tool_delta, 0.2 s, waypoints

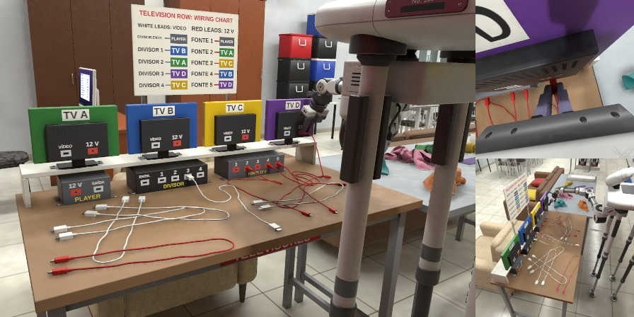R 298 288 1652, -25 87 42, 85 0 52, 12. Base. Camera 467, 1 25 97, 100 -3 0

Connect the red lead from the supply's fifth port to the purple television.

R498500500501502500488 B500500500
